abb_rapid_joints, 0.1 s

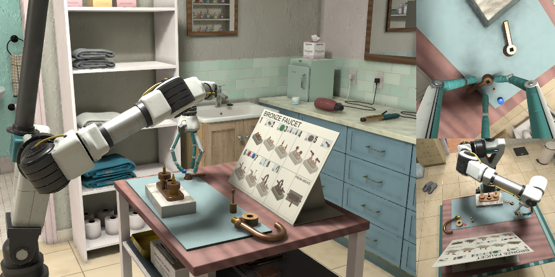R joints 127 2 -114 65 -57 82 126, 599 121 50, 0 -1 -100, -32 95 0, 45, tips 0 -29 199, 25 14 199, -25 14 199. Torso joints 189. Base. Camera -34 -1403 581, 41 88 -25, 91 -42 -1
MoveAbsJ [127.2,2.4,-114.2,64.7,-57.1,82.5,125.9], vmax, fine, tool0;
g_MoveTo 44.9;
Set_thumb [0.0,-28.8,199.5];
Set_index [25.3,14.1,199.4];
Set_middle [-25.1,14.1,199.4];
Set_torso [189.2];
Set_base [0.0,0.0,0.0];

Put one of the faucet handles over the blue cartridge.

MoveAbsJ [126.7,2.4,-114.4,65.2,-57.7,81.5,126.3], vmax, fine, tool0;
g_MoveTo 45.0;
Set_thumb [0.0,-28.8,199.9];
Set_index [25.4,14.0,199.5];
Set_middle [-25.4,14.2,199.5];
Set_base [0.0,0.1,0.0];
